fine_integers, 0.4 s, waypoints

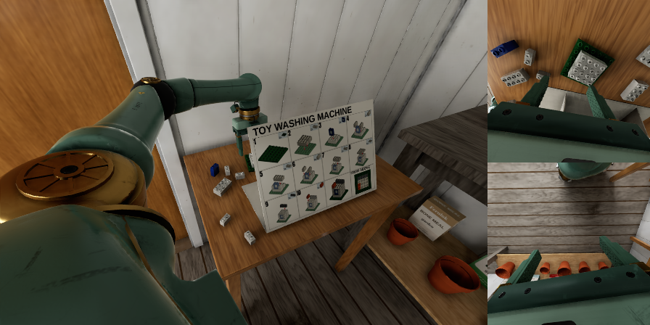R 430 -227 965, 0 0 -100, 0 100 0, 110. L 502 523 844, -4 -18 -98, 98 -20 0, 72. Base. Head 55 42. Camera 149 68 1296, 43 61 -67, 82 -57 0
43040,-22738,96536,2,-31400,-11,11000,50218,52279,84405,23392,19055,-2214,7163,0,0,0,9588,7318

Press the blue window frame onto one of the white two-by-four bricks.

43055,-22740,96510,1,-31409,0,11000,40135,55709,84991,19109,24329,-457,6730,-1,-4,0,9579,7319
